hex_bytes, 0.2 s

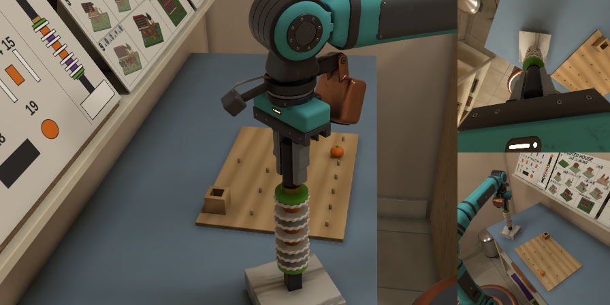R 60 469 709, 0 100 0, -58 0 81, 26. Camera 1564, -4 52 85, 100 7 0

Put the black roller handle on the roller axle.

8037F88017EC7F880EA74
